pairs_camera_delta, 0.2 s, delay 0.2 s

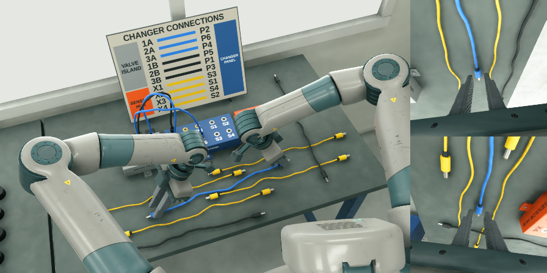R 238 68 1213, 48 36 80, -39 -72 57, 24. L -141 208 1125, -41 70 59, 40 72 -57, 24. Base. Camera 1053, -4 -60 -80

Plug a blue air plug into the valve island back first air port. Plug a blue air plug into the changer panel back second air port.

R: position x=+0 y=+13 z=+17 rotation rx=-0.2 ry=-0.6 rz=+0.0 | L: position x=+1 y=+12 z=+16 rotation rx=+0.2 ry=+0.1 rz=+0.0 | base forward=+0 left=+0 turn_left=+0.0
